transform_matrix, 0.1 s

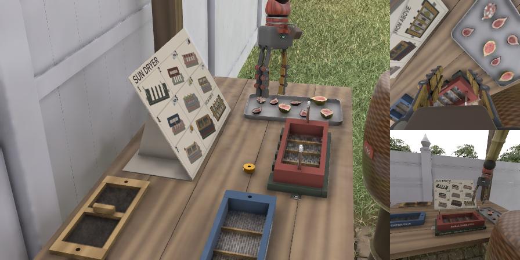R 446 -152 125, 6 21 -98, -86 -49 -16, 62. Camera 737 1114 672, -4 -88 -47, -100 6 -2
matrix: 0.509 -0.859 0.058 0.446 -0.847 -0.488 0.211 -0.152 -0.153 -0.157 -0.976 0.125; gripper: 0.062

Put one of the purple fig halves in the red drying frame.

matrix: 0.693 -0.721 0.011 0.433 -0.719 -0.691 0.075 -0.216 -0.046 -0.060 -0.997 0.102; gripper: 0.057
